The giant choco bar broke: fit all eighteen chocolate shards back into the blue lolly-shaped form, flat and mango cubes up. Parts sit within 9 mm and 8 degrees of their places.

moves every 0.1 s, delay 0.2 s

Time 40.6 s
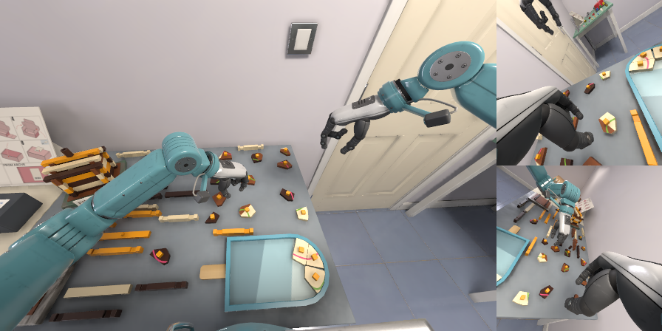C546 R557571337499600500411499545018t515524625i515571626m506543574e623545276 L495608326499600500413499451018t515476624i516431625m506456575e417584284 E496546

R500501500500500500500 L559510500501515500500
L559511499501515499500
L559513497500515499500e548484510
L557515496500515499500e545474512
L549518497500513499500e541474508
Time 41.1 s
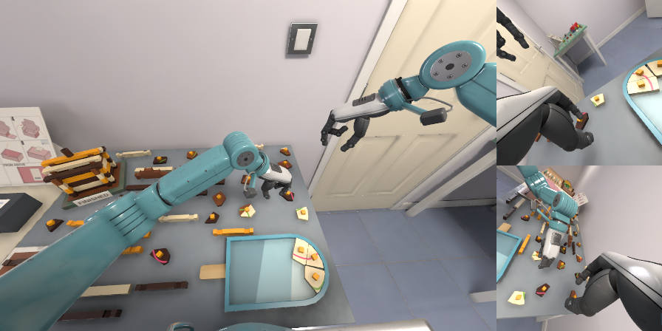C546 R557571338500600500412500548018t515524625i515571626m506543574e623545276 L527613325499600500403499477018t515476624i516431625m506456575e444579291 E496546

L538519498500510499500e537481502
L524517499501506499500e525488499
L512514500e513494499
L504508501e504498500
L501503500
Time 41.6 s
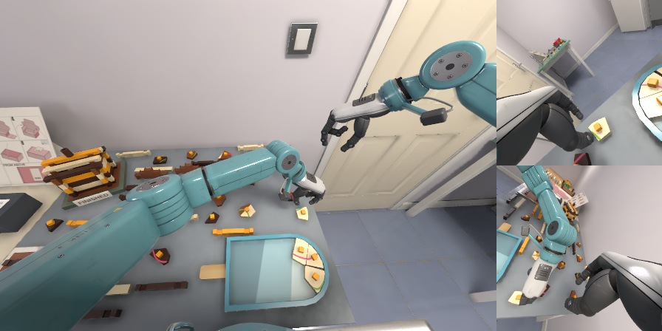C546 R557571338500600500412500547018t515524625i515571626m506543574e623545276 L547622324500600500400500496018t515476624i516431625m506456575e460570293 E496546

L499501500500500500500
hold
hold
L499508496499499500500t500495500i500504500e498501500
L499516493499497500500e496502500
L499519494e497504499
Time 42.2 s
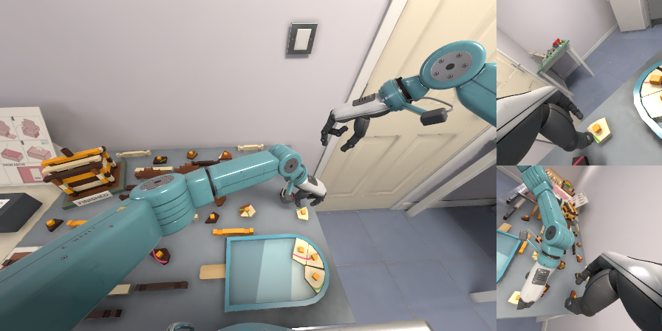C546 R557571338500600500412499547018t515524625i515571626m506543574e623545276 L548623324500600500400500496017t515476624i516431625m506456575e460570293 E496546

L499516496t500496500i500504500
L500512498t500496500i500504500
L500507500i500504500
Lt500496500i500504500
Lt499496500i500504500
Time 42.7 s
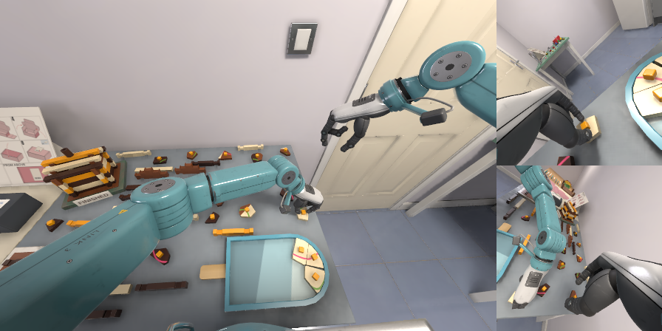C546 R557571338500600500412500547018t515524625i515571626m506543574e623545276 L547632322500600500400500493007t516469624i516437625m506456575e460572292 E496546

Lt499496500i500505500
L500499500t500499500i500501500
L500496500t501497499i501504499m500500498
L500493500m500500497
L500489500t500494499i500506499m500500497
